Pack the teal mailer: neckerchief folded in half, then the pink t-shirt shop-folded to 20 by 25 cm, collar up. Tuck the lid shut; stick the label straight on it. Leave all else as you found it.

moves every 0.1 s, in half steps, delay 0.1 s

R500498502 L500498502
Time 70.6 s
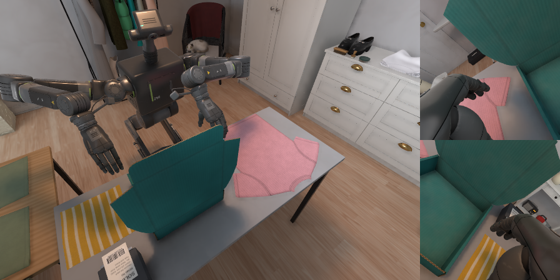C545 R408644368500600500564500423096t515488623i521606624m504606625r487607622l472604602e319598418 L497643400500600500435500576096t515512623i521394624m504394625r487393622l472396602e534610477

B499497499
B498491498
B496481497
R496498501 B494471495
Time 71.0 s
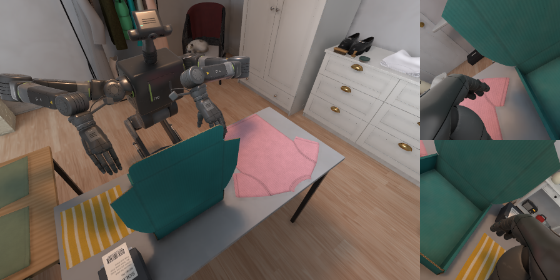C545 R405644367500600500564500423096t515488623i521606624m504606625r487607622l472604602e316598417 L494643399500600500436500577096t515512623i521394624m504394625r487393622l472396602e531610474

B491462493
B489455491
B487448489
B487443488
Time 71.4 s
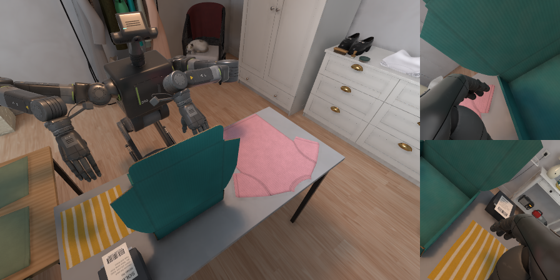C545 R384644359500600500562500422096t515488623i521606624m504606625r487607622l472604602e297598411 L474643389500600500438500578096t515512623i521394624m504394625r487393622l472396602e514610463

L500498502 B486439488
B485438488
B485437488
B486439488
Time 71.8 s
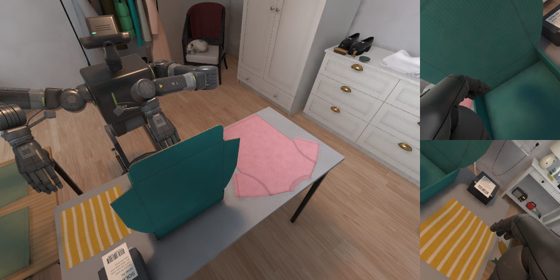C545 R355645348500600500559500419096t515488623i521606624m504606625r487607622l472604602e271598404 L446643375500600500440500580096t515512623i521394624m504394625r487393622l472396602e489610448

B486442489
B487446489
B488451490
B490457491
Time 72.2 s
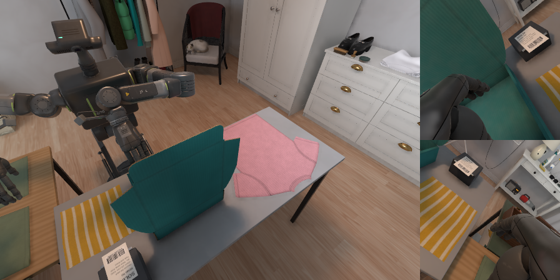C545 R330644340500600500557500418096t515488623i521606624m504606625r487607622l472604602e247598398 L422643364500600500443500582096t515512623i521394624m504394625r487393622l472396602e467610436

B492466493
B495475495
B497485497
hold
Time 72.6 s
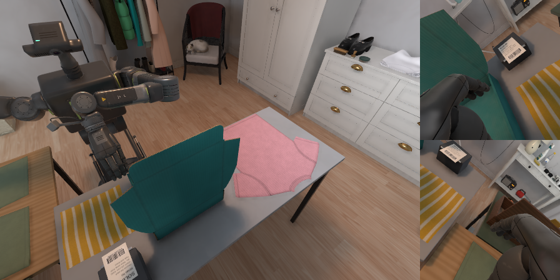C545 R316644336500600500555500417096t515488623i521606624m504606625r487607622l472604602e235598395 L409643358500600500444500583096t515512623i521394624m504394625r487393622l472396602e455610430

hold
R506498503 L502500502m500501500r500501500 B500500500
R512502502500498500500t500506501i500494501m500494500r500494500l500496502 L494506503500502500500t500494501i500506501m500506500r500506500l500504502
R522506503t500511501i500489501m500488500r500488500l500491504 L484512502500504500500t500489501i500511501m500512500r500512500l500509504
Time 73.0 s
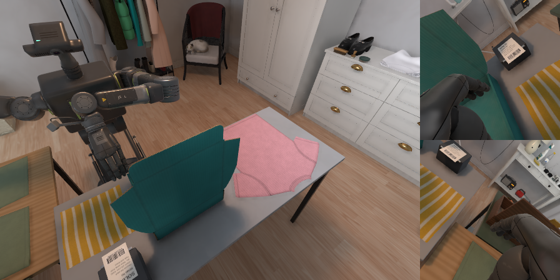C545 R318645337500600500556500417096t515489623i521604625m504605625r487605622l472603603e235598394 L409644358500600500444500583096t515511623i521396625m504395625r488395622l472397603e455610429

R534510504500496498500t500511501i500488501m500488500r500488500 L479518503500506500500t500488501i500512501m500512500r500512500
R545510508500494498500t500512500i500488500m500488500r500488500 L481522506498506502500t500487500i500512500m500512500r500512500
R551514509500494498500t500512500i500489500m500488500r500488500l501495503 L481526508498508504500t500488500i500511500m500512500r500512500l501506503
R555518509502492498500t500512500i500489500m500488500r500488500l501491503 L479530509498508504500t500488500i500511500m500512500r500512500l501510503
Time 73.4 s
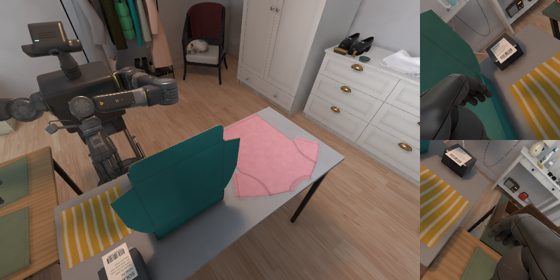C545 R326647337501600501558500419068t515505624i521588626m504589625r488589622l472595607e238601386 L404648359499600500448500586068t515495624i521412626m504411625r488411622l472405607e455613428

R558524507502492498500t500512500i500489500m500488500r500488500l501487503 L477534509500510502500t500489500i500511500m500512500r500512500l501512503
R558528507500492498500t500506500i500498500m500499500r500495500l500490501 L475538509500512502500t500487500i500505500m500502500r500505500l500509501
R558532507500492498500t501523497i500489499m500495499r500496500l500492500 L475542507498512502500t500501500i500501500m500501500l500501500
R557534509500490498500t500501500i500497500m500497500l500498500 L477544509498512504500t500499500i500502500m500502500r500502500l500503500
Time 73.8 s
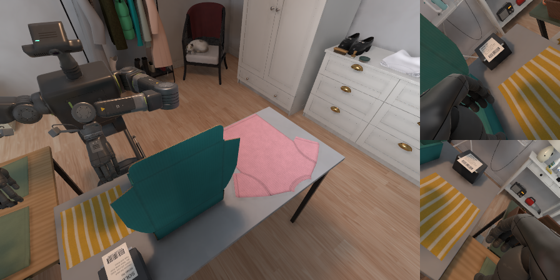C545 R337653338502600502563501422046t515518624i521579626m504581625r488579622l473581609e245596378 L400656360498600499455500589047t515482625i521421626m504419625r488421622l473417609e455618428

R556538507500490498500t500507499i500493499m500495499l500498500 L479546509498512504500t501487498i500510499m500507499r500502500l500504500
R550542506501490496500t499492501i500502500m500499500 L483548510498512504500t500499500i500502500m500502500l500501500e502526500
R542546505502490496500 L485548510500510502500t500491498i500505499m500503499l500502500
R536546505502490496500 L487548508500508502500t499507500i500496500m500499500
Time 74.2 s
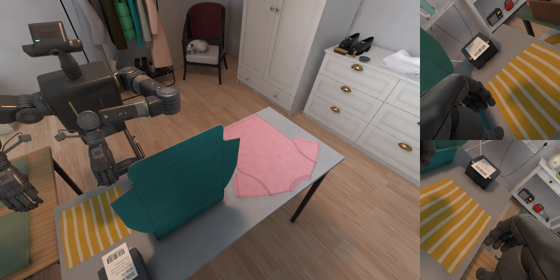C545 R347662339503600503568500427041t515519624i521575625m504577625r488578622l473579609e255590371 L396666361496600498462500593039t515478624i521426625m504424625r488423622l473419609e456623428

R530548504500492498500 L489550509t500505500
R526548503i500501500 L493548509
R522550505 L493546509
R518552504 L493544507
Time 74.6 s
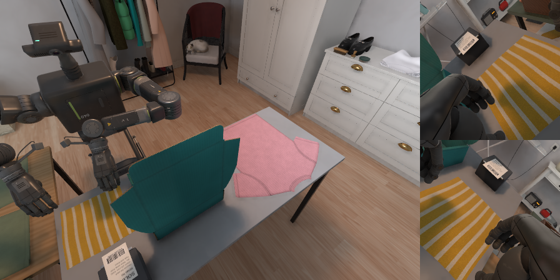C545 R352672339503600504571500429044t514517624i521577625m504577625r488578622l473579609e262591365 L394676362495600499464500593044t515483624i521423625m504423625r488423622l473421609e456630428

R516552504 L493544507e496522498
R512550502 L495540505e498518500
R510546501 L497536506e498518500
R506542501 L499532504e498518500
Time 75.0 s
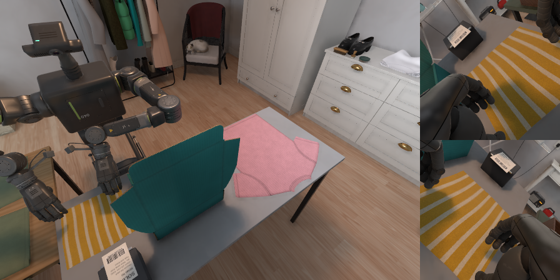C545 R355683339503600504571500429044t514517624i521577625m504577625r488578622l473579609e267595359 L393684363495600499464500593045t515483624i521423625m504423625r488423622l473421609e455634427

R504536502 L499528504
R502530502 L499520504
R502516502 L499510504
hold
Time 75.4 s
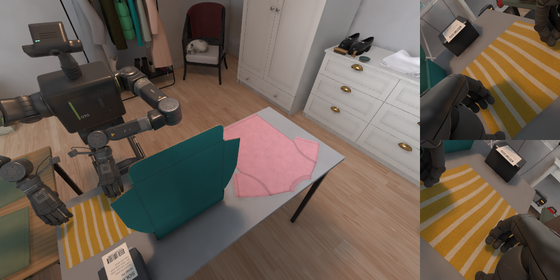C545 R356689339503600504571500429044t514517624i521577625m504577625r488578622l473579609e269600356 L392689364495600499464500593045t515483624i521423625m504423625r488423622l473421609e455636427

R500498502
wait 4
R501494504 L502496502
hold
hold
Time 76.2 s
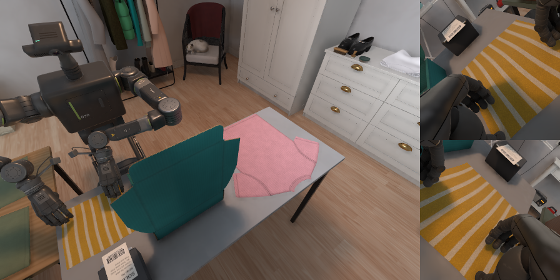C545 R356689339504600504571500429044t514517624i521577625m504577625r488578622l473579609e269600356 L392689364495600499464499593045t515483624i521423625m504423625r488423622l473421609e455636428

hold
hold
R500502502 L500502502
R500506502 L500504502498500500500
R500508502 L499508504
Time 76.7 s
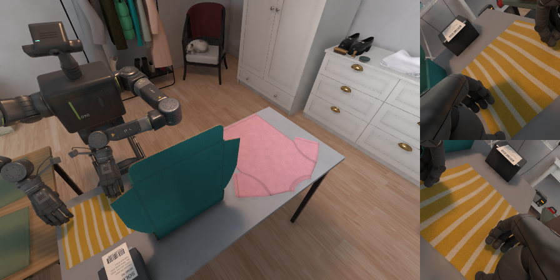C545 R356690340503600504571500429044t514517624i521577625m504577625r488578622l473579609e269600356 L392690363495600498464500593045t515483624i521423625m504423625r488423622l473421609e455637428

R500506502500498500500 L499508504
R500506502 L500508502
R500508502 L500506502
R500508502 L502506502
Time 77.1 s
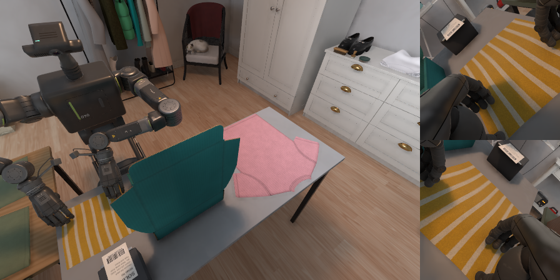C545 R355691340503600504571500430044t514517624i521577625m504577625r488578622l473579609e269601355 L392692364495600498464500593045t515483624i521423625m504423625r488423622l473421609e455638428

R500508502 L502508502
R500506502 L502508502
R499506504 L500508502
R502506502 L500506502
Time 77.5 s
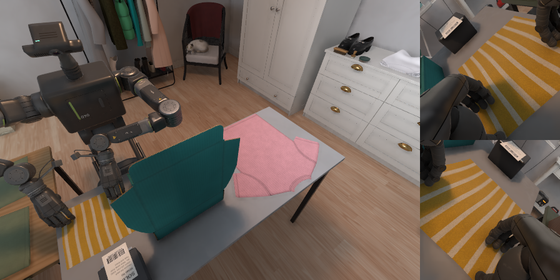C545 R355693340503600504571500430044t514517624i521577625m504577625r488578622l473579609e269603355 L392694364495600498464500593045t515483624i521423625m504423625r488423622l473421609e455639428

R502508502 L500508502
R500508502 L500508502
R500498502 L500498502
Rt501500500m500500501 Lm500499501
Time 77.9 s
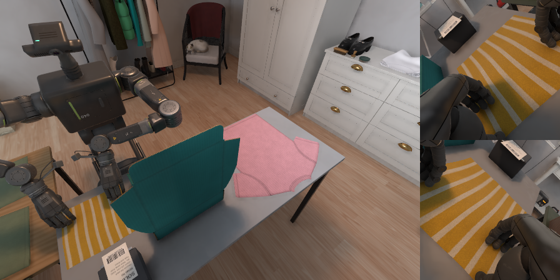C545 R355694340504600504571500430044t514517624i521577625m504577625r488578622l473579609e270603354 L392694364495600498464500593045t515483624i521423625m504424625r488423622l473421609e454640428

Lt500500501
L502498502
R499498504
Lm500499501
hold
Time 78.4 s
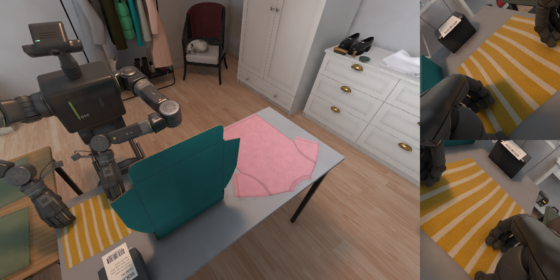C545 R355694339504600504571500430044t515517624i521577625m504576625r488578622l473579609e269603354 L392694363495600498464500593044t515483625i521423625m504424625r488423622l473421609e455640428

Lt500500499
R499502504m500501500 L500502502
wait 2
R502502502 L500504502
Rt500499500m500500501 Lm500498500
hold
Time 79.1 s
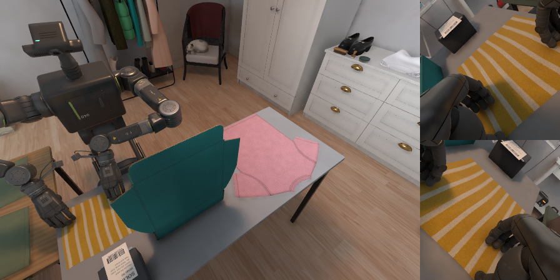C545 R355694340504600503571500430044t515517624i521577625m504577625r488578622l473579609e270603354 L392694363495600497464501593044t515483624i521423625m504424625r488423622l473421609e454640428

R500502502 Lt500500501
Lm500497501
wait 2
Rt500503500i500497500m500497500r500496500l500497500 Lt500497500i500503500m500502501r500503500l500502500
Rt500505500i500495500m500495500r500495500l500495500 Lt500495500i500504500m500504500r500505500l500504500
Rr500495500 L501502504i500504500m500505500r500505500
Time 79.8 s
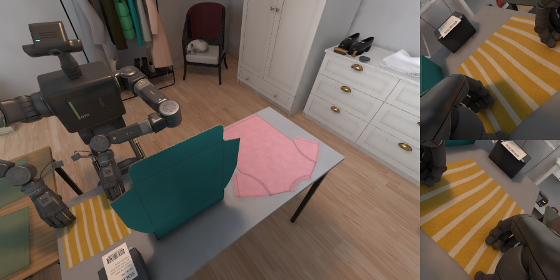C545 R356694340504600503571500430043t515518624i521575625m504575625r488576622l473578609e270604354 L392694363495600498464500593042t515482625i521425625m504424625r488424622l473422609e454640428

Rt500504500i500496500m500496500r500495500l500495500 Lt500495500i500504500m500505500r500505500l500504500
Rt500504500i500496500m500496500r500495500l500495500 Lt500495500i500504500m500505500r500505500l500504500
Rt500504500i500496500m500496500r500495500l500495500 Lt500495500i500504500m500505500r500505500l500504500
Rt500504500i500496500m500496501r500495500l500495500 Lt500495499i500504500m500505500r500505500l500504500
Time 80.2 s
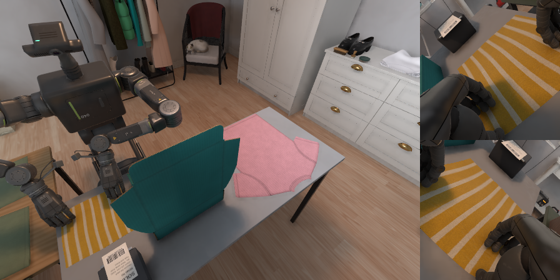C545 R355694340504600504571500430033t515521624i521570625m504569625r488569622l472571609e270603354 L392694364495600498464500593032t515477625i521430625m504430625r488431622l473427609e455640428

Rt500505500i500496500m500496501r500495500l500495500 Lt500495499i500504500m500505500r500505500l500505500
Rt500505500i500496500m500496500r500495500l500495500 L500504500t500495500i500504500m500505500r500505500l500505500
Rt500505500i500496500m500495500r500495500l500495500 Li500504500m500504500r500505500l500505500
Rt500505500i500496500m500496500r500495500l500495500 Lt499497500i500504500m500504500r500505500l500505500
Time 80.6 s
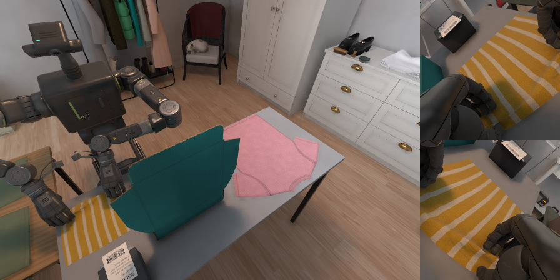C545 R356694340503600504572500430024t515526624i521565625m504564625r488563622l472565609e270603354 L392694363495600498464500593021t515472624i521435625m504437625r488437622l472433610e454640428

Rt500505500i500496500m500496500r500494500l500495500 Lt500496500i500504500m500504500r500505500l500506500
Rt500505500i500495500m500496500r500494500l500495500 Lt500495500i500504500m500504500r500505500l500506500
Rt500505500i500495500m500496500r500494500l500495500 L502502502i500504500m500504500r500505500l500506500
Rt500506500i500495500m500496501r500494500l500495500 Lt500495500i500504500m500504500r500505500l500506500
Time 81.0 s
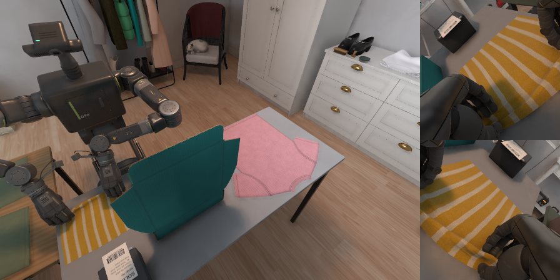C545 R355694340503600504571500430013t515531625i521559625m504559625r488556622l472559609e270603354 L392694363495600498464500593013t515468624i521440625m504441625r488443622l472440610e454640428

Rt500506500i500495500m500496501r500494500l500494500 Lt500495500i500505500m500504500r500505500l500506500
Rt500506500i500495500m500496500r500494500l500494500 Lt500495500i500505500m500504500r500506500l500506500
Rt500506500i500495500m500495500l501494500 Lt500495500i500505500m500504500r500506500l500506500
Rt500506500i500495500m500496501 Lt500495500i500505500m500504500
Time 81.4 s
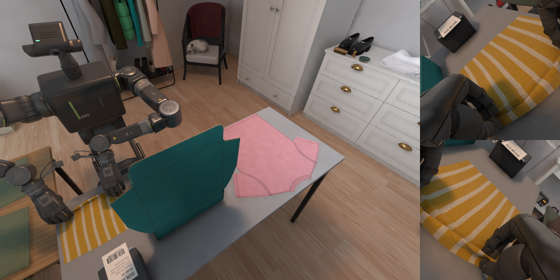C545 R356694340503600504571500430001t515537625i521554626m504554625r487549622l472552609e270603354 L392694364495600498464500593003t515463625i521445626m504446625r488450622l472447610e454640428

Rt500506500i500494499m500496500 L502504502t500494500i500506500m500504501
Rt500508499m500495500 Lt500494500i500506499m500505500
Rt501516494i499491496m500496498 L502504502t500493499i500506498m500505500
R498502502t504535483i497480491m500491495 Lt501484495i499509497m500504498
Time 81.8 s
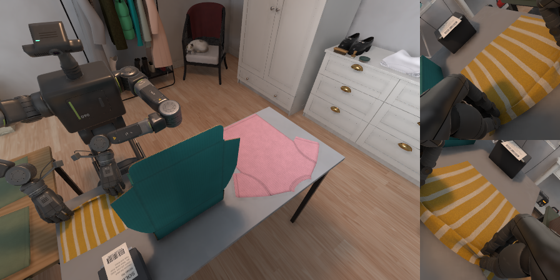C545 R356694340504600504572500430000t515539626i522552626m504550626r488547622l473549609e270603354 L392694363495600497464501593000t515461626i521449626m504449626r488453622l472450610e454640428

Rt508550467i496471484m501486491 L501504504t504465482i498519491m500509494
Rt508551465i496469483 Lt507450467i496527485m501514491
R500502502 Lt508450465i496530483m502515491
hold
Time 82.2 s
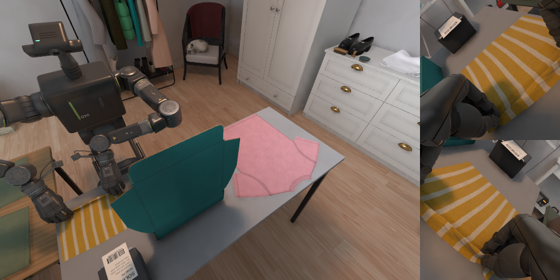C545 R355694340504600504571500430000t515542625i522552626m504550625r488547622l473549609e270603354 L392694363495600498464500593000t515456624i521450626m503450626r488453622l472450610e455640428

Li496529483
Lt509459471
R500502502 Lt509460471
L500500502
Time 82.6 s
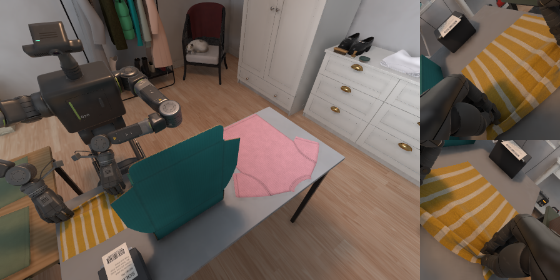C545 R355694340504600504571500430000t515542625i522552626m504550625r488547622l473549609e270603354 L392695364495600498464500593000t513447621i522451625m503452624r488453622l472450610e455640428

hold
hold
R500504502 Lt509463472
hold
R500502502
hold
hold
Lm503512493
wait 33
L500490502498500500500
L500482502
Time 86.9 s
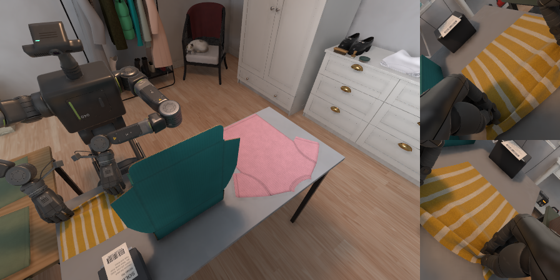C545 R356694340504600504571500430000t515542625i522552626m504550625r488547622l473549609e270603354 L392694364495600498464500593000t513445620i522452625m503452624r488453622l472450610e454640428

L498476502496500499500
L498476502496500499500
L498478504
L497482508498500500500
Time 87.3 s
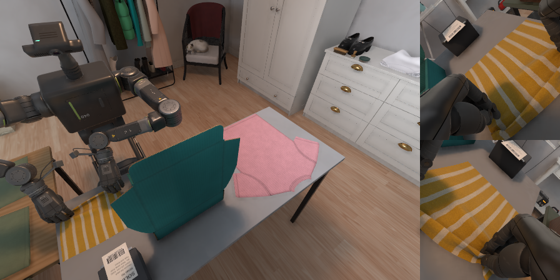C545 R355694340504600504571500430000t515542625i522552626m504550625r488547622l473549609e270603354 L392690364496600496464503593000t513445620i522452625m503452624r488453622l472450610e455638428

L494486513t501510503i500499501m501498501r500496500l501497500
L492488515t501511503i500498501
L495492511t500509501
Lt500500498i500505498m500501499r500499500
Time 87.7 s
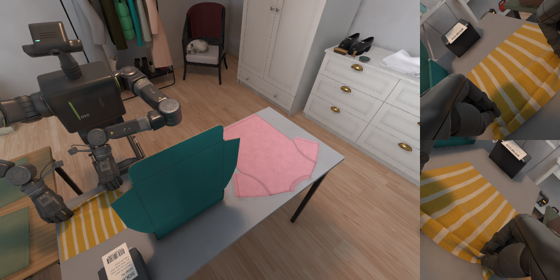C545 R355694340504600504571500430000t515542625i522552626m504550625r488547622l473549609e270603354 L391688366496600495464503593000t514449621i523449626m503451625r488449622l473448610e455638428

Li500505498
Lt499501499i500503499m500499500
Lt498505501i500499501m500498501
L500498502t498508501i501497501m500496501r500498500l499498500
Lt497517502i502490502m499488502r499490501l498491500
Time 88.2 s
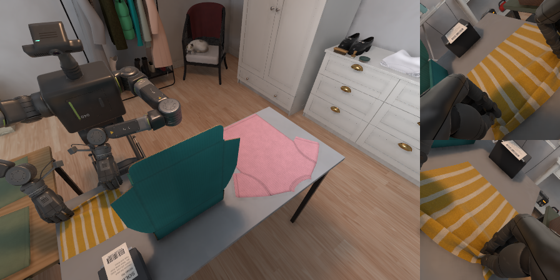C545 R355694340504600504571500430000t515542625i522552626m504550625r488547622l473549609e270603354 L391688366496600495464503593000t514450619i524450626m503452624r488449622l473448610e455638428

Lt497528502i501478503m499482502r500482501l499481500
L500498502498500498500t497530502i502475503m498477503r500480500l500484500
L499500504t500518501i500485501m501484500r501487499l500489500
Li500488500l501493499
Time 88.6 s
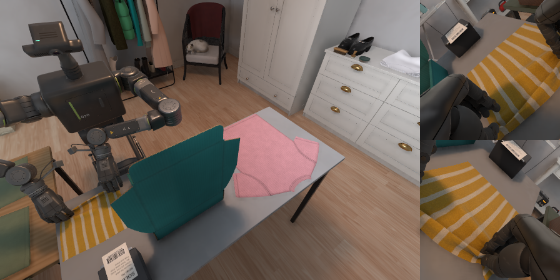C545 R356694340504600504571500430000t515542625i522552626m504550625r488547622l473549609e270603354 L391688366497600495464504593029t511477621i525433629m502432627r487430622l472430610e454638427

Lt502502501i499490499
L500498502t502500501i499491498r500499500
Li499494498
L498498504t501499501m500501499
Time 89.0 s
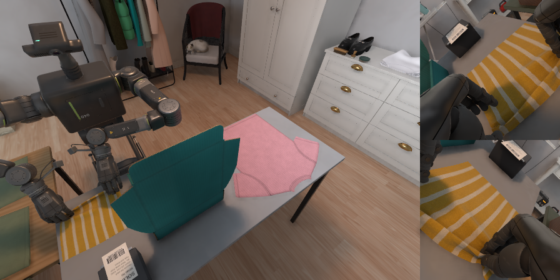C545 R355694340504600504571500430000t515542625i522552626m504550625r488547622l473549609e270603354 L390688366497600494464504593040t513481623i523426629m503426626r488427622l472425609e454638427

Li499501498
Lt501499501
Li499502499
Li499501499
Lt501500501
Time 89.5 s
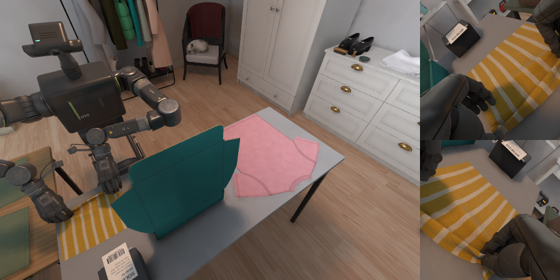C545 R355694340504600504571500430000t515542625i522552626m504550625r488547622l473549609e270603354 L390688366497600495464504593037t514480624i521427626m504427625r488426622l472425609e454638427

L502500502
L502504502
L502508502
L500510502
L500510502
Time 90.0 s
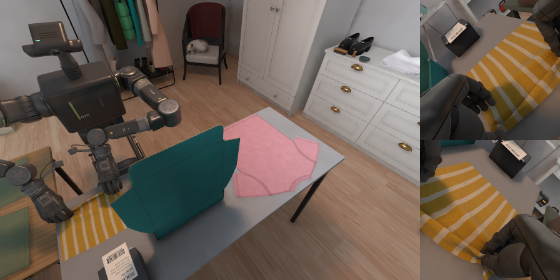C545 R355694340504600504571500430000t515542625i522552626m504550625r488547622l473549609e270603354 L390690366497600494464504593038t515480625i521427625m504427625r488426622l472425609e454639427

L500510502
L502510502
L502510502
L502510502
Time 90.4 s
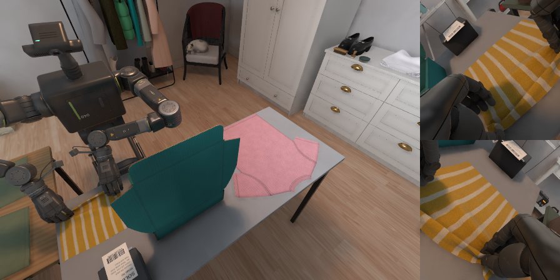C545 R355694340504600504571500430000t515542625i522552626m504550625r488547622l473549609e270603354 L390692366497600495464504593038t515480625i521427625m504427625r488426622l472425609e454640428

L502508502e498500498
L502508502e498498498
L500508502502498502500
L500510502
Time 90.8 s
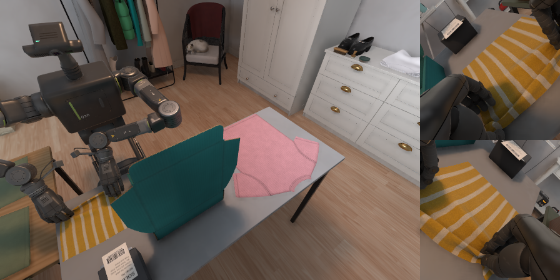C545 R355694340504600504571500430000t515542625i522552626m504550625r488547622l473549609e270603354 L390694366497600495463504593038t515480625i521427625m504427625r488426622l472425609e454641427

R500498502 L500498502500500500500
hold
hold
hold
